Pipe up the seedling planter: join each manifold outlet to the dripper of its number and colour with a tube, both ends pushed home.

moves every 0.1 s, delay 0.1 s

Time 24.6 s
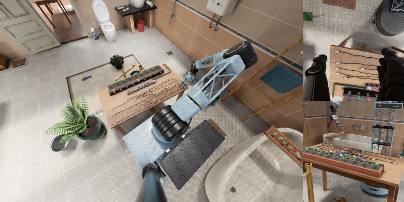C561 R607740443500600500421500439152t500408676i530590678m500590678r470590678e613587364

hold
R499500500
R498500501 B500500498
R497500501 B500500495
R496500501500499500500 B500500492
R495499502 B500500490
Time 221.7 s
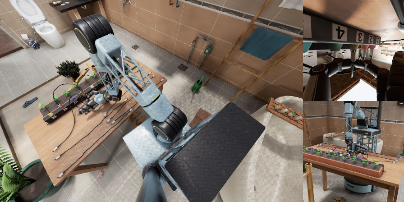C561 R361687360403522500500500400002t500485657i530618663m500510659r470621660e442556358

R500514500t500522485i500495503m500466472r500492506
R500516500i500496503r500492506
R501519499i500494504r500492505
R501521499i500493504m500465473r500492505
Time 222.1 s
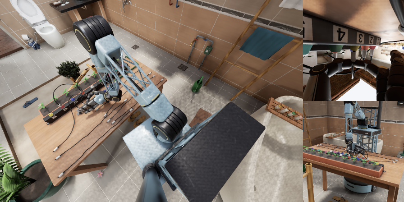C561 R361687360402522500500501400001t500486656i530610669m500510658r470612667e441557359

R501515500i500497502m500465472r500493504
R503508499i500498501r500492504
R502507500i500497501
Ri500498501r500494503
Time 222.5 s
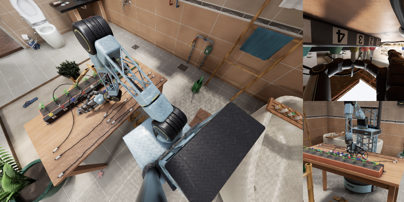C561 R361688360403523500500501400000t500486656i530605672m500509659r470603672e441557358

Ri500497501r500494503
Ri500496502
hold
R502507500i500496502
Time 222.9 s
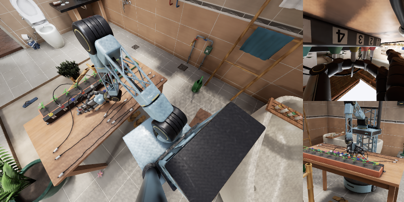C561 R361688360403523500500501400000t500486656i530601674m500509659r470596676e441557358

R501503500
R500500500
R500498500i500498501
R500497500
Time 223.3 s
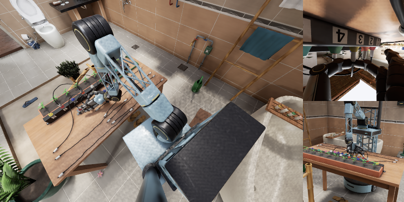C561 R361688360403523500500501400000t500486656i530597675m500509659r470595676e442557358

Rt500520488i500497501m500468476r500497501
Rt500517490i500495502m500472480r500494502
Rt500514493i500495502m500476485r500494502
Rt500515491m500474483r500498501
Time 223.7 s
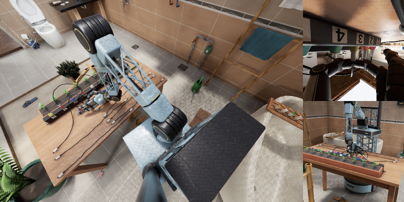C561 R361687360403523500500500400000t500486657i530594677m500509659r470593677e442557358

Rt500518489i500499500m500471479r500502499
Rt500520487i500501499m500468475r500503499
Rt500522485i500502499m500465472r500503499
Rt500522484i500503499m500465470r500503499
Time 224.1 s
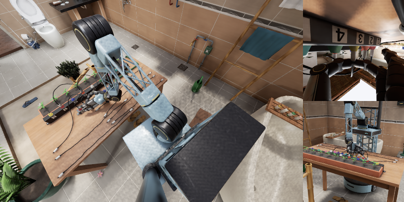C561 R361687360403523500500500400000t500486657i530591678m500509660r470591678e442557358

Rt500513490i500510495m500477481r500510495
Rt500494498i500517491m500503495r500517491
Rt500479501i500522487m500523500r500522487
R501497500t500476503i500521486m500527501r500520487
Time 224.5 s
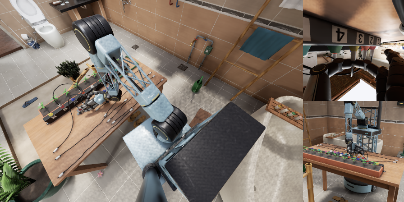C561 R361687360403523500500500400001t500485656i530601673m500509659r470601673e442557358

R503497499t500479503i500517488m500525503r500515488
R506495500t500490502m500511501r500510492
R516489500500500499500m500503500
R527482500500500498500m500499500e521476499
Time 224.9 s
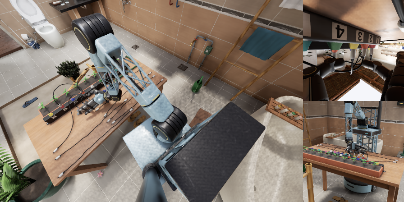C561 R362686360403523500500500400049t500463659i530623658m500535660r470622659e443555357

R534476500500499494500t500501499e534464497
R536473501501498490500e540453487
R537472504501498488500
R535475514500498485500
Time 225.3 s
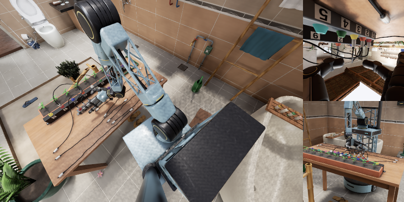C561 R375677360405530499501501400049t500463658i530624657m500535660r470625657e455541355

R533479526500498483500
R532484536501497481500
R533491542501497480500
R532495545501498479500
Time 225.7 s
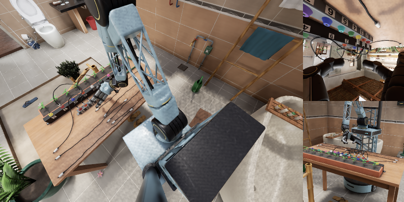C561 R389669369414550497504501400048t500463658i530624657m500535660r470625657e472523345

R532498545501498479500e509487482
R530498542501498480500e491493477
R527499539501498480500e482497479
R526498538501498481500e485500486
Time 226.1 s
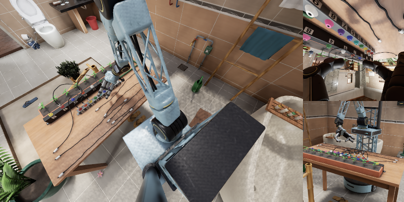C561 R403667386431572494508500400048t500463658i530624657m500535660r470625657e477518338

R527498539502498481500
R529500541502498479500
R530500543501498478500
R532500546501498477500
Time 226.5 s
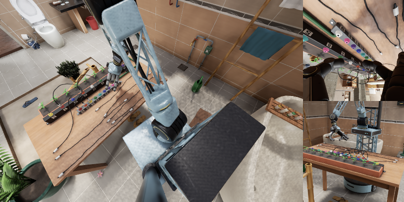C561 R415667402453588493511499401048t500463658i530624657m500535660r470625657e471519334

R535500550502498476500
R537500551502498475500
R537501552502497475500
R537503552501497477500
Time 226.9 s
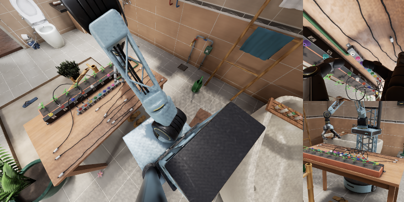C561 R430667421483598493514496401048t500463658i530624657m500535660r470625657e459527337

R537506552501498478500
R537511551502498480500
R537517550502498482500
R536524547501499488500
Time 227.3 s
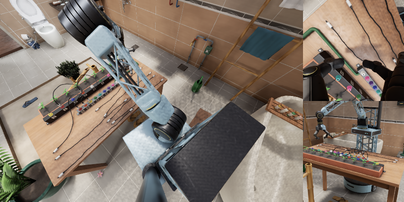C561 R446669442513599494516492402048t500463658i530624657m500535660r470625657e446542347

R534531545e501536540
R532539541e509533541
R529545536
R521543527
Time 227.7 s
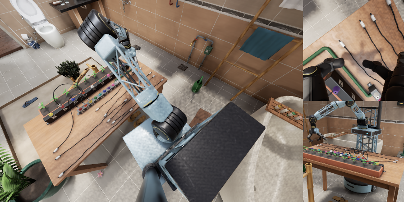C561 R460681461523597494515490402048t500463658i530624657m500535660r470625657e445558363

R514534518e495531517
R507520509e492521506
R502509504
hold
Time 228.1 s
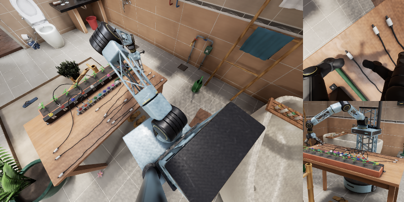C561 R467695469524597494516491402048t500463658i530624657m500535660r470625657e445571372

hold
R500497500501493500500e494499494
R500494500500485500500e489498488
R500492500500478500500e487498486
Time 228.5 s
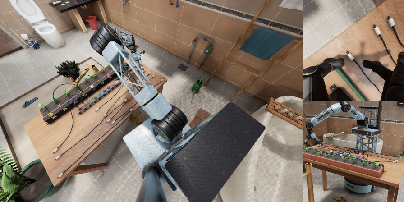C561 R467695470523597496519491402048t500463658i530624657m500535660r470625657e444571371

R500493501500474500500e486497484
R501494500500473499500e486497484
R501493500501472499500e489495485
R501496501501472500500e497490489
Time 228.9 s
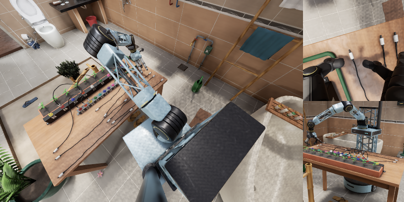C561 R468692470523597504552491415048t500463658i530624657m500535660r470625657e439570366

R502498501500472500500e507483495
R502501501500472500500e510483498
R502505501500472500500e506488498
R502507501500472500500e509489501
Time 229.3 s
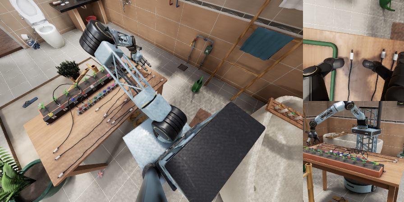C561 R468691471520597514582492443048t500463658i530624657m500535660r470625657e440564363

R502507502500473500500e516485505
R502505501501478500500e518485506
R501504501501484500500
R499503500500492500500
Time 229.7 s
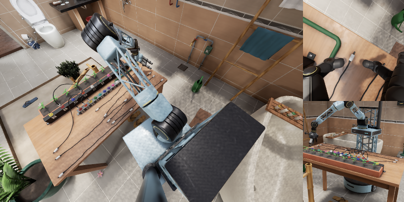C561 R469694471514597520597491477048t500463658i530624657m500535660r470625657e445560364

R500501500
hold
hold
R501509500t500503500m500496500
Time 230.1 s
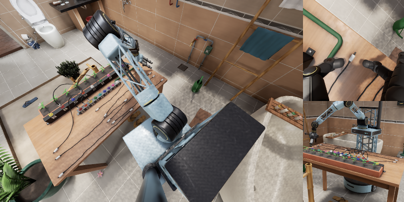C561 R469695472512597521598491484048t500463658i530624657m500535660r470625657e447558365

R501518500t500504500m500495500
R500523500
R500520501500501501500t500503500m500495500
R500518500t500505500
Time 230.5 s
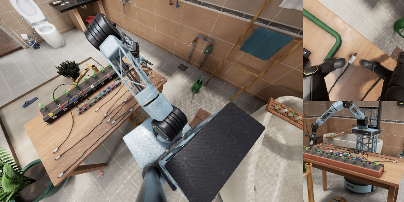C561 R469701472512597521598491484041t500466658i530624657m500531660r470625657e447562367

R500515500t500506498i500498502m500493497r500498502
R500508500t500501500i500500499m500499500r500500499
R501504500t500500501m500498500r500500499
Rt500505499i500498502m500489497r500498502
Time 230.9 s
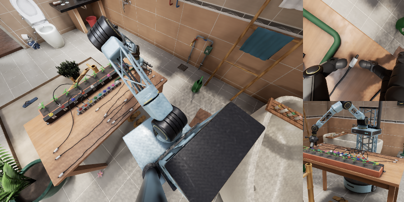C561 R468706472511597521598492483030t500471656i530624658m500525658r470624658e447565370

Rt500511497i500496503m500480491r500496504
Ri500493505m500483492r500493505
Rt500496503i500505496m500510504r500504496
Rt500491505m500518508r500506494
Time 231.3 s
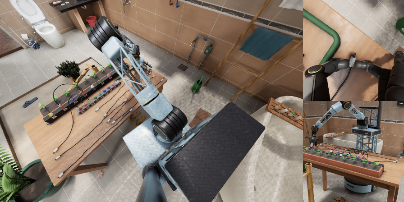C561 R469707472511597521598492483009t500478654i530617663m500511653r470620661e447565370

Rt500490505m500519507r500507494
Rt500490505m500507502
Rt500490505i500502498m500501500r500501500
Rm500498500r500499501
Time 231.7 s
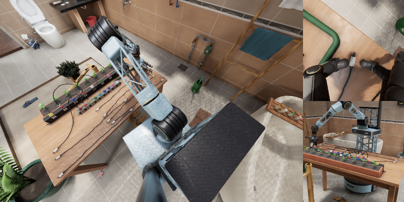C561 R469706472511597521598492483031t500474656i530623659m500529660r470626656e447564370

Rt500500504
Rt500504502m500495500
Rt500504501m500495500
Rm500495500
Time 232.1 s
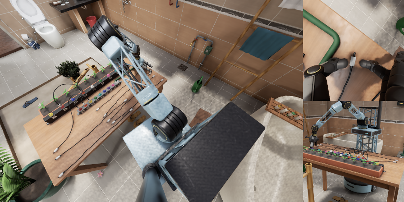C561 R469706472511597521598493483029t500474657i530622659m500526660r470623659e448564370

Rt500502501m500495500
Rm500495500
Rt500502501m500495500
Rt500502501m500495500
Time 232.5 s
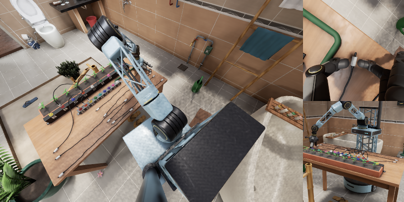C561 R468706472511597521598493483020t500477657i530622659m500520660r470623659e448564370

Rt500503501m500495500
Rt500503501m500495500
Rt500503501m500495500
Rt500503501m500495500
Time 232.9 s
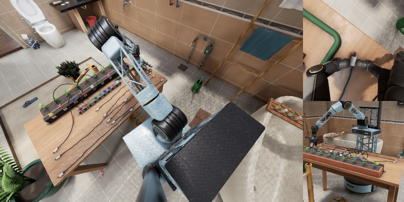C561 R468706472511597521598493483012t500479657i530622659m500514660r470623659e447564370

Rt500502499i500502498m500493496r500501499
Rt500511494i500499501m500480486r500498501
Rt500519488i500495504m500469475r500495504
Rt500521487i500492506m500467473r500493506
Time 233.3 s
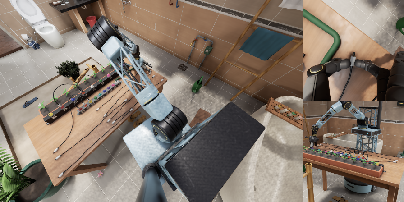C561 R468707472511597521598493483007t500481656i530622660m500511659r470621660e447564370

R501501499t500522487i500491507m500466472r500493505
R500499500i500492506r500493505
R500496500i500492505m500465472r500492505
R500491500i500493504r500492505
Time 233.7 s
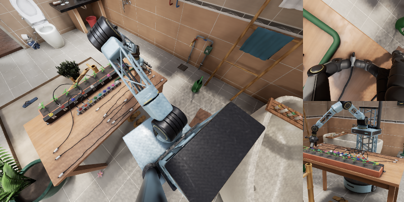C561 R469706472512597521598492483005t500483656i530613667m500511659r470615665e447565370

R499486499t500520488i500494504m500466473r500492505
R494478493t500517490i500492505m500470478r500492505
R487469486499501502500t500514492i500492505m500474482r500492505
R480457479495506507500t500511494i500493504m500479486r500492505
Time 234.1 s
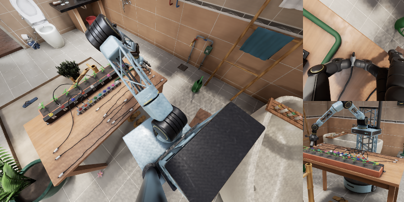C561 R468701471512597521598492483005t500483656i530605672m500511660r470606671e447561366

R477448476491510511500t500510495i500497501m500480487r500492504
R475445474487513515500t500513493i500500499m500477484r500496502
R474445472485514517500t500516491i500501499m500474481r500499500
R473448471485516519500t500518490i500499500m500471478r500499500
